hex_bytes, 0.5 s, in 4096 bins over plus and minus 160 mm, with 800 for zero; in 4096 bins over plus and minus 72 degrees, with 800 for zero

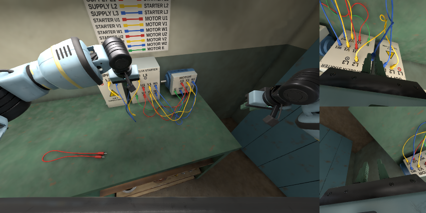R 389 341 323, 11 87 48, -97 0 22, 26. L -155 306 443, -12 87 48, -97 1 -26, 10. Base. Head 0 46. Camera 1348, 0 72 70, 100 0 0

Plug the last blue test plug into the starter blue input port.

800800800800800800C397A84E885B800800800FF8800800800800800
